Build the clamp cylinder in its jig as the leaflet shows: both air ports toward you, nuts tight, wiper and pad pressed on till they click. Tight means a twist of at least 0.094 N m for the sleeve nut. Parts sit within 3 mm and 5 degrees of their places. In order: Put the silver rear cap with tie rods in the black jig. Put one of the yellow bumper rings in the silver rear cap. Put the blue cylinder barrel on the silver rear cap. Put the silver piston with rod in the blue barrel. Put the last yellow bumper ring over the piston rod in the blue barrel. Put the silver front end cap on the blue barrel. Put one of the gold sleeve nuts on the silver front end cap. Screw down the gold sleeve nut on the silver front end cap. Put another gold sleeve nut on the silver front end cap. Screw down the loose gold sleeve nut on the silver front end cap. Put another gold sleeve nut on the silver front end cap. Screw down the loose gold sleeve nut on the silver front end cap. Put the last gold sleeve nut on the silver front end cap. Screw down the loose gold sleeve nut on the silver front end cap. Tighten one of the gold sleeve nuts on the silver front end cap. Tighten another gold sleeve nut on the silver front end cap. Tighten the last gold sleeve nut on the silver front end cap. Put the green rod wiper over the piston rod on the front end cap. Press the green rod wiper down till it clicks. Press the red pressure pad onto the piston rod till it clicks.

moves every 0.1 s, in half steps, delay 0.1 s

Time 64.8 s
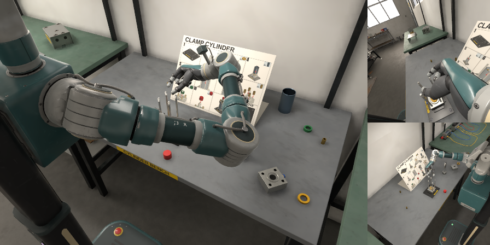C542 R485639450425560471464499593020t515523625i515572626m506543575r490540566l479539560e528621360

B515456499
B516451499
R496500500 B517449499
B517449500
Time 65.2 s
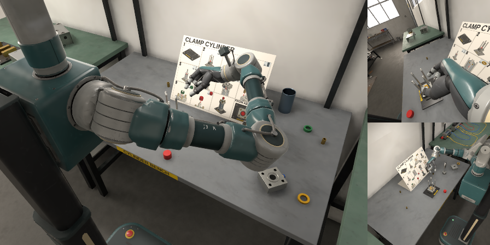C542 R504639445425560472464499593020t515523625i515572626m506543575r490540566l479539560e548621355

B516452500
B515456500
B513462500
B510469500
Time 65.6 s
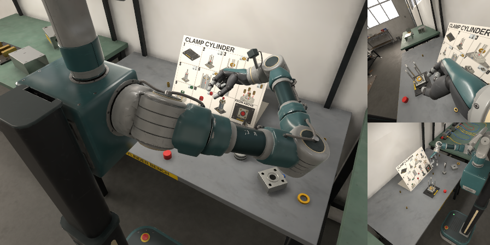C542 R524639440425560472464499593020t515523625i515572626m506543575r490540566l479539560e566621351

B507479500
B504489500
R494498500500500500500
hold
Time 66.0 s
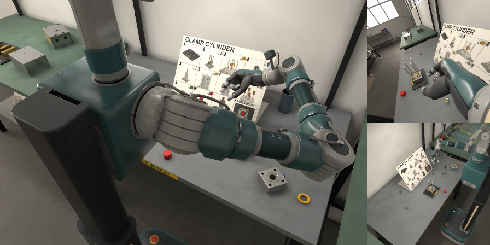C542 R532639438425560472464499593020t515523625i515572626m506543575r490540566l479539560e572621349

hold
R502500498
hold
hold
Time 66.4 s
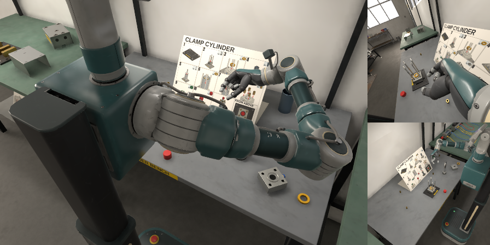C542 R531639439425560472464499593020t515523625i515572626m506543575r490540566l479539560e572621349

hold
hold
hold
Rt500496501i501505501m500500505
Rt500485501i500517501m499503521
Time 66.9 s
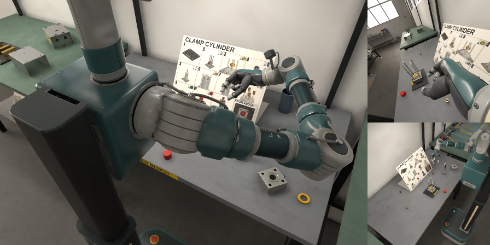C542 R531639439425560472464499593020t515523625i515572626m506543575r490540566l479539560e572621349

Rt500473500i503526500m498525543
Rt500472498i506526498m499557543
Rt500480497m501558525
Ri505507498m502533505
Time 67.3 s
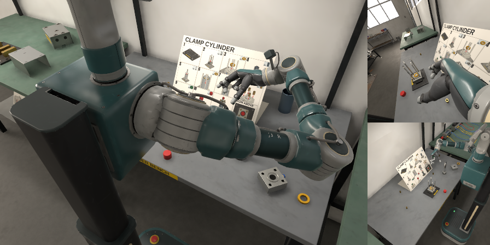C542 R531639439425560472464499593091t515491624i521602625m505593626r490540566l479539560e572621349

Ri503504499m502513499
hold
R500496500t500503501i501497501m500496500
R506488502500504500500t500508501i500490501m500491500
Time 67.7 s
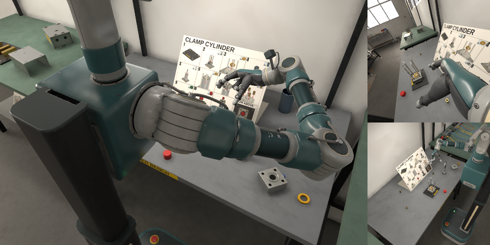C542 R531639439425560472464499593096t515488623i523605624m507605625r490540566l479539560e572621349

R516474504500510500500t500504501i500495501m500499500
R534460511500520498500t500507502i500498500m500497500r500500499l500501499
R556452519500532498500t500502500i500500499m500497500r500499500
R582454527500544498500t500503500i500497500m500495500r500500501
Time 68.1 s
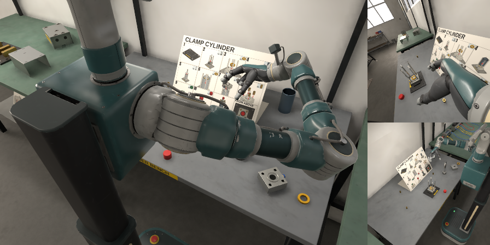C542 R536633441423560479473499596088t515496625i523598626m506599625r490540566l478539559e573619348

R599462532500554498500t500501499i500497500m500497500r500500501l500500501
R611474534500560498500i501500500m500499500
R613488536500562498500t500505501i500497500m500496500r500500499l501500500
R611504536500562498500t500502500i500499500m500499500e504482476
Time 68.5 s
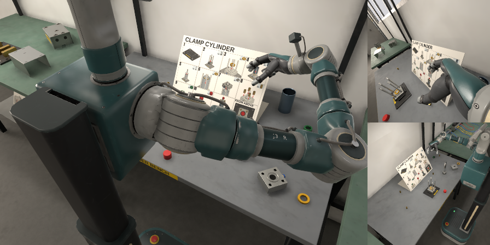C542 R557626448421560508510500599082t515498625i524596626m506595625r490540566l478539560e575614342

R611514538500562496500t500505500i500498500m500498500
R609526538500562496500t500510501i500496501m500495500r500500497l500500497
R605534538500562498500t500499500i500499500m500499500r500500501l500499500
R599550536500558498500t500495499i500502499m500503500r500500501
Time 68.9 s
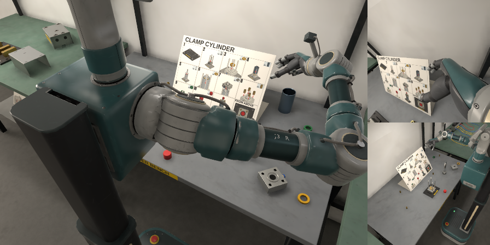C542 R580630457432561540550499586070t515506625i524592626m506591625r490540564l479539558e575611339

R591562534500554498500i500503499m500504500l500500502
R580580529498548498500
R566590525498542496500
R548594519498530498500e492526528
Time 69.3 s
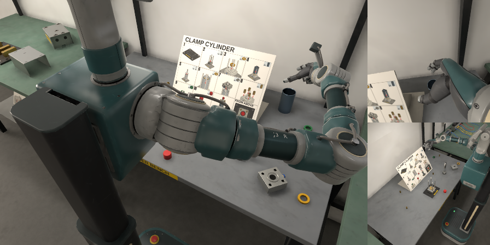C542 R602645465452562562579500561080t515499624i524594625m506594625r490540566l479539560e575614343

R530586512500522498500e492526526
R516566506
R504544504500506498500
R500520502
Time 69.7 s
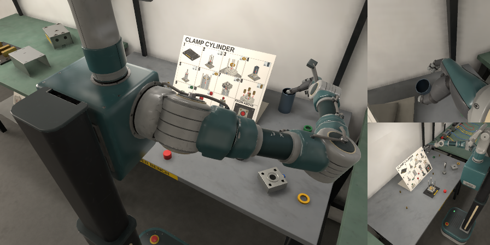C542 R607659468459562567585499553080t515499624i524594625m506594625r490540566l479539560e573619347

hold
hold
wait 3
R492496500
hold
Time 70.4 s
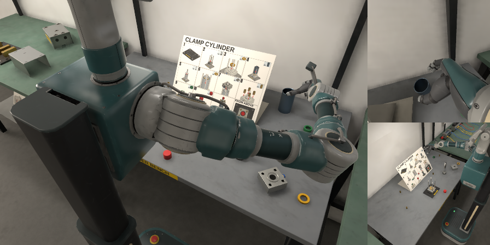C542 R607660468460562567585499552080t515499624i524594625m506594625r490540566l479539560e573619347

hold
hold
R494506502
R490518508
